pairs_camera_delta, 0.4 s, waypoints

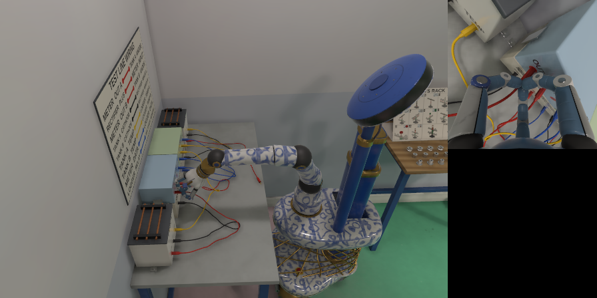R -181 186 1372, -61 59 53, -33 -80 51, 2, tips 0 -10 132, 7 3 130, -7 6 133. Base. Camera 1134, -3 -78 -63

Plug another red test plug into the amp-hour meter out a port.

position x=+46 y=-27 z=-13 rotation rx=+0.1 ry=-2.0 rz=-1.9 grip=+23 thumb thumb_x=+0 thumb_y=-10 thumb_z=+0 index index_x=+10 index_y=+7 index_z=+3 middle middle_x=-11 middle_y=+5 middle_z=+0 | base forward=+0 left=+0 turn_left=+0.0
